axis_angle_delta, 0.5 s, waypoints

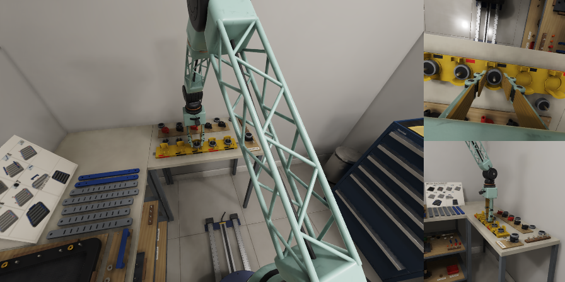R 836 159 62, 0 0 -100, 0 100 0, 48. Base. Camera 62 196 780, 72 -13 -68, -17 -99 0

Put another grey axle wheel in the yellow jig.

position: 0.2 0.0 -0.6; rotation: -0.04 -1.00 0.09 0.1; gripper: 3.8
